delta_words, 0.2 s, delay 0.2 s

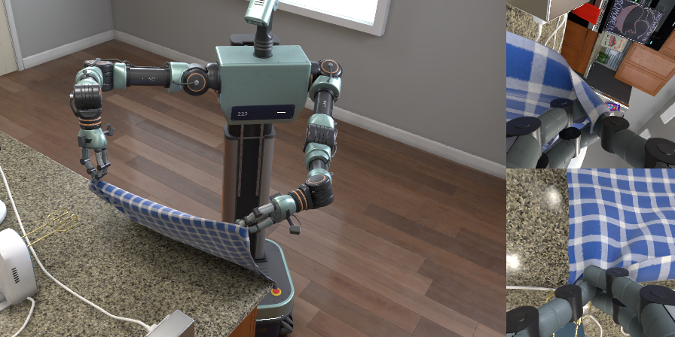R -409 893 1237, 3 98 -22, 88 -13 -46, 0, tips 0 -4 145, 12 3 147, -12 8 147. L 22 873 1018, -87 18 -46, 3 -92 -40, 0, tips 0 6 146, 12 -5 149, -12 2 146. Camera 2061, 3 56 83, 100 -6 0

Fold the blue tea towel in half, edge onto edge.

R down 1 away 1 tipaway 0 open 1t500506498i500495498m500493497 L right 1 down 4 tipaway 0 open 1t500487494i500515494m500507496
